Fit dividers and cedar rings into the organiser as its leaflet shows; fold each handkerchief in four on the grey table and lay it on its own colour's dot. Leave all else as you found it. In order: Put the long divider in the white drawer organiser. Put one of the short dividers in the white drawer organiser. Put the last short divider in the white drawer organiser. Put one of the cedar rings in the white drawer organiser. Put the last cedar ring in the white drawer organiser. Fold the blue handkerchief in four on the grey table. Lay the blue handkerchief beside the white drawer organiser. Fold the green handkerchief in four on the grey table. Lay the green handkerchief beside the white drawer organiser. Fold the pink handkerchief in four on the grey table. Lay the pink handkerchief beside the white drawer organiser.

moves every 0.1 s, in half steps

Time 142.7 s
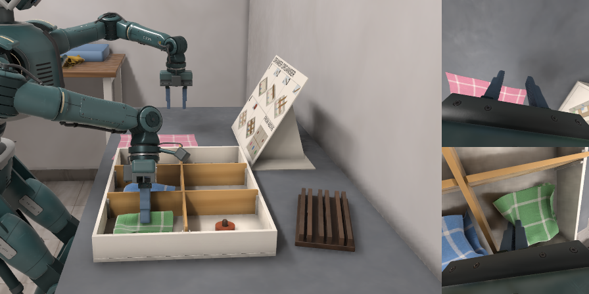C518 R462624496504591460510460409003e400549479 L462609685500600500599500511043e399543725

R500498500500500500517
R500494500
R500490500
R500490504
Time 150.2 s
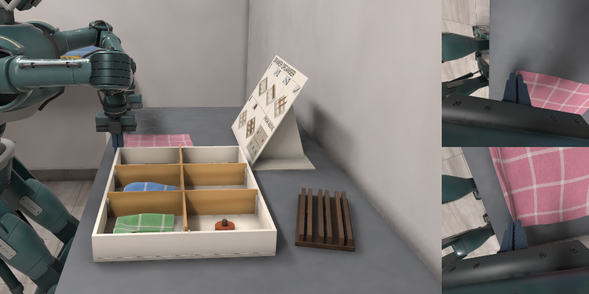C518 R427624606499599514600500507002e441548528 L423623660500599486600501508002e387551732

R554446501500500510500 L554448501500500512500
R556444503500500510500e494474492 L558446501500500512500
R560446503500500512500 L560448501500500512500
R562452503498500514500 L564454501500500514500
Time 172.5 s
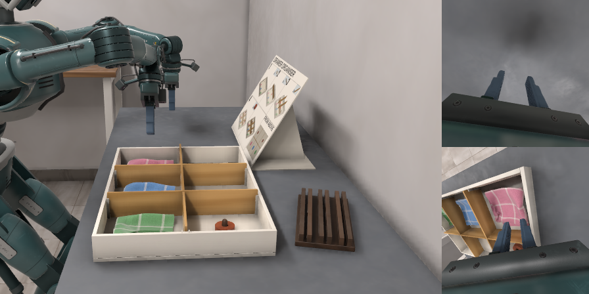C518 R452603587504591459490541591020e440536537 L458609686500600500511500401043e396548727

hold
R496496502506500500525
R492492502514500500500
R488488502520500502500
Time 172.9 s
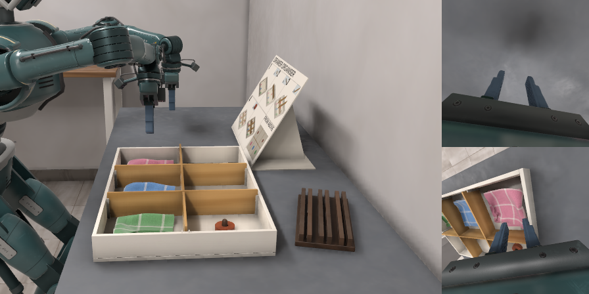C518 R452602587504593464490537593033e440536534 L458609686500600500511500401043e396548727

R484486504524500502500
R482484506528500502500
R482484506530500502500
R482484506528500504500
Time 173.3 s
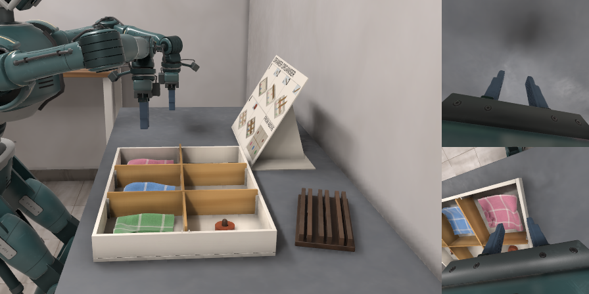C518 R448599589502599483490517598045e437537524 L458609686500600500511500401043e396548727

R482484506526500504500
R488488504520500502500
R492492502512500500500
R496496502506500500500
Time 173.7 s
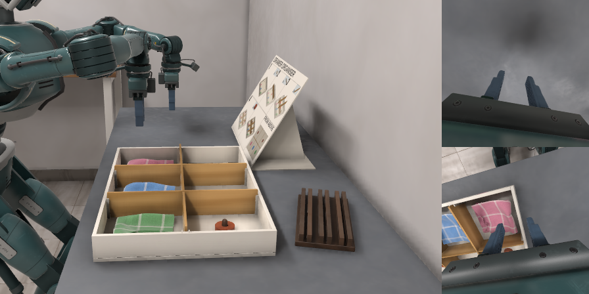C518 R445596589500600499490501599045e435538516 L458609686500600500511500401043e396548727

hold
hold
hold
hold
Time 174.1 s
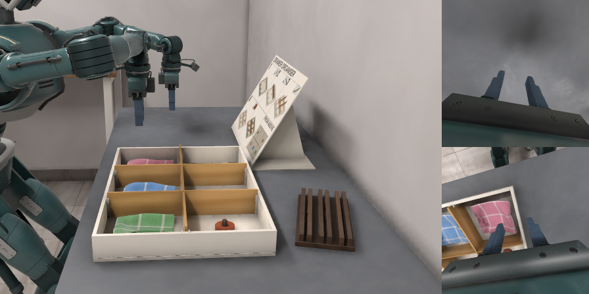C518 R445596590500600499490501599045e434538515 L458609686500600500511500401043e396548727

hold
hold
hold
hold
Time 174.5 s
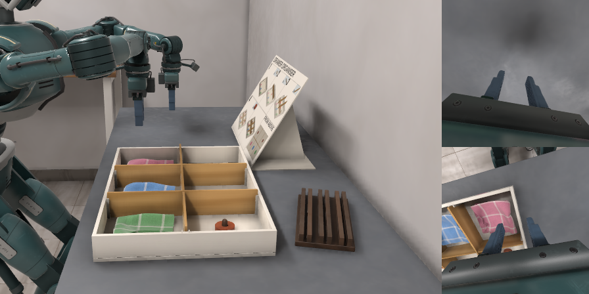C518 R445596590500600499490501599045e434538515 L458609686500600500511500401043e396548727

done
